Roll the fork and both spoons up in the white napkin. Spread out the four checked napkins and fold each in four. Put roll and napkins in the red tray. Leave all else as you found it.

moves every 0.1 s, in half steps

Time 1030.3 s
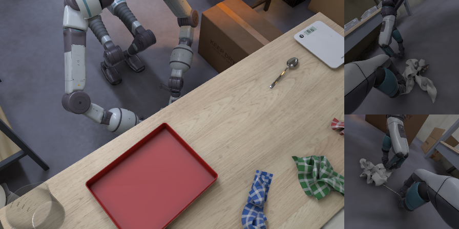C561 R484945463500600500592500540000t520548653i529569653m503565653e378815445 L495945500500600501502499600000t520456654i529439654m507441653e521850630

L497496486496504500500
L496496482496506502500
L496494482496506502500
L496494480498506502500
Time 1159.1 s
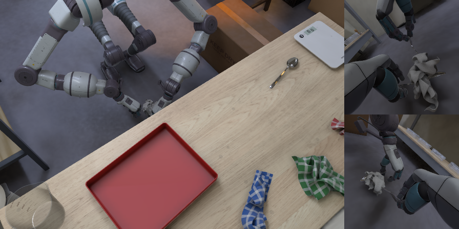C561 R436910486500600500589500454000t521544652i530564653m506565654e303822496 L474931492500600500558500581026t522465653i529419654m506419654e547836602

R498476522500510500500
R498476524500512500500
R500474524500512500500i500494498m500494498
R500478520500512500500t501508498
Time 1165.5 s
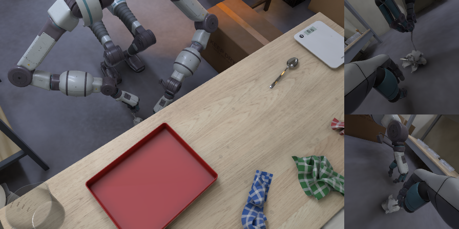C561 R434903489499600500597501476000t520549652i529561653m505562654e300813488 L476929493500600500557500582026t522465653i529419654m506419654e549834604

R495498491502470500500 L508494503
R495498493502470498500 L508494503
R493500493500468498500 L506494503500498500500
R493500491500468500500 L506494503
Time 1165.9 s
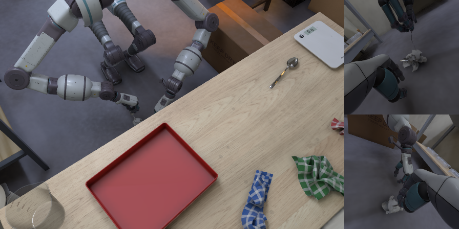C561 R433903488500600499600500496000t520549652i529561653m505562654e302806478 L478928493500600500557500582026t522465653i529419654m506419654e550834605

R495498491502470500500 L506494503
R495498491502472500500 L506496501
R495500491502472500500 L506496503
R495500493502474500500 L506496503
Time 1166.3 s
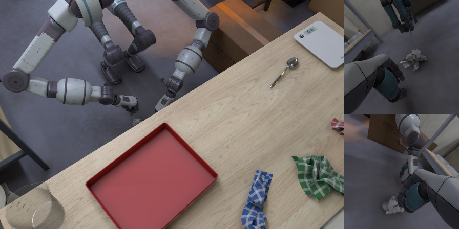C561 R432903486500600499598500519000t520549652i529561653m505562654e305800469 L479927494500600500557500582026t522465653i529419654m506419654e550833606

R497498494502476500500 L506496503500498500500
R497498494500476500500i500491497 L506496501
R497498494500480500500 L504496502
R496500498502482500500e516486477 L504496500
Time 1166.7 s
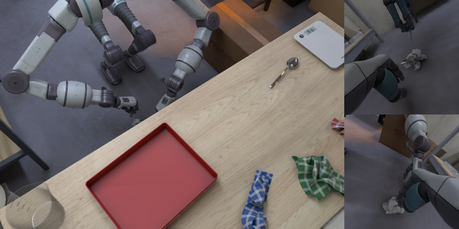C561 R431903485500600499594500533000t521549652i530561654m506562654e308796464 L480926494500600500556500583026t522465653i529419654m506419654e551832607

R498500498502486500500
R498500496500490500500 L502498500
hold
hold
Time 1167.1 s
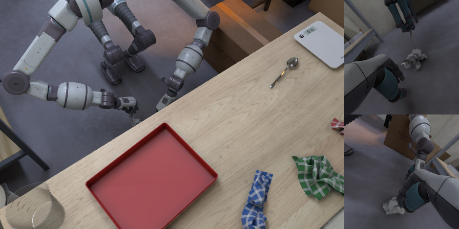C561 R430903485500600500592500540000t521549652i530560654m506562654e309794461 L480926494500600500556500583026t522465653i529419654m506419654e551832607

hold
hold
hold
hold
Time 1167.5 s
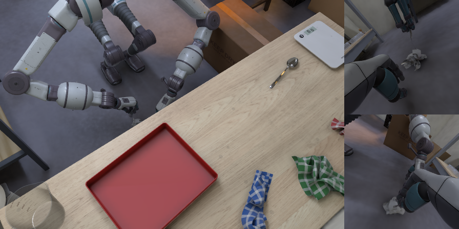C561 R430903485500600500592500540000t521549652i530560654m506562654e309794461 L480926494500600500556500583026t522465653i529419654m506419654e551832607

hold
hold
hold
R500498500500498500500
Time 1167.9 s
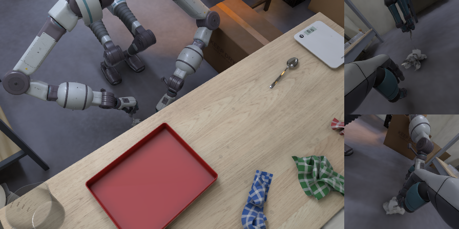C561 R430903485500600500592500540000t521549652i530560654m506562654e309794461 L480926494500600500556500583026t522465653i529419654m506419654e551832607

hold
hold
hold
hold
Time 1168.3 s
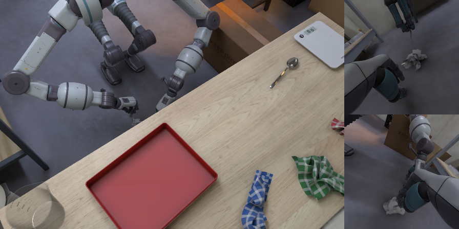C561 R430903485500600500591500541000t521549652i530560654m506562654e310794461 L480926494500600500556500583026t522465653i529419654m506419654e551832607

hold
hold
hold
hold
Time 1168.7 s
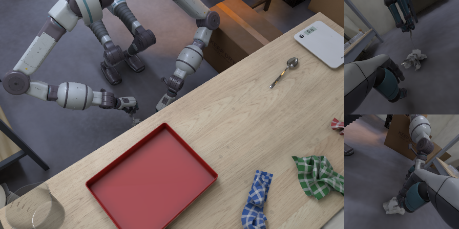C561 R430903485500600500591500541000t521549652i530560654m506562654e310794461 L480926494500600500556500583026t522465653i529419654m506419654e551832607

hold
hold
hold
hold
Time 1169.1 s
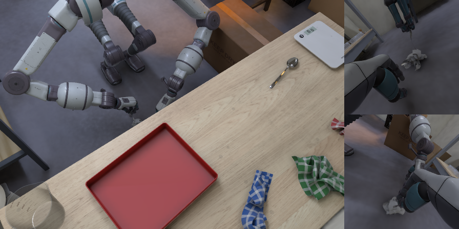C561 R430903485500600500591500541000t521549652i530560654m506562654e310794461 L480926494500600500556500583026t522465653i529419654m506419654e551832607

hold
hold
hold
hold
